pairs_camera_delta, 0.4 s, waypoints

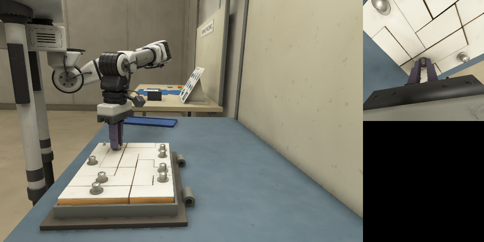R -190 64 691, -4 97 24, -27 22 -94, 16. Base. Camera 316, 3 -97 -25

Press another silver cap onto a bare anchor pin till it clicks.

position x=+0 y=+8 z=+2 grip=-16 | base forward=+0 left=+0 turn_left=+0.0
